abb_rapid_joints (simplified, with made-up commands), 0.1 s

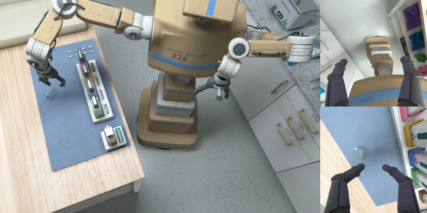R joints 4 112 -29 85 -66 25 -6, 214 -663 148, 0 1 -100, 0 100 1, 43, tips 0 -30 146, 0 30 147. L joints 138 10 -96 114 -69 43 -70, 270 84 311, 0 0 -100, 0 -100 0, 126, tips 0 75 146, 0 -74 147. Torso joints 543. Base. Camera 771 -207 1269, -40 6 -91, -6 99 10
T_ROB_R: MoveAbsJ [3.6,112.0,-29.4,84.8,-65.8,24.6,-6.4], v10, fine, tool0;
T_ROB_R: g_MoveTo 43.2;
T_ROB_R: Set_thumb [0.0,-30.2,146.1];
T_ROB_R: Set_index [0.0,29.6,146.7];
T_ROB_L: MoveAbsJ [138.3,9.7,-96.4,114.3,-69.4,43.0,-69.9], v10, fine, tool0;
T_ROB_L: g_MoveTo 126.1;
T_ROB_L: Set_thumb [0.0,74.6,146.0];
T_ROB_L: Set_index [0.0,-74.0,146.6];
Set_torso [542.8];
Set_base [0.0,0.0,0.0];

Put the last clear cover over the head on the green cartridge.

T_ROB_R: MoveAbsJ [-10.2,107.8,-21.6,71.7,-63.5,26.5,-8.2], v600, fine, tool0;
T_ROB_R: g_MoveTo 43.6;
T_ROB_R: Set_thumb [0.0,-30.4,146.2];
T_ROB_R: Set_index [0.0,29.7,146.3];
T_ROB_L: MoveAbsJ [138.3,9.7,-96.4,114.4,-69.4,43.1,-69.9], v10, fine, tool0;
Set_base [-0.1,-0.1,0.0];
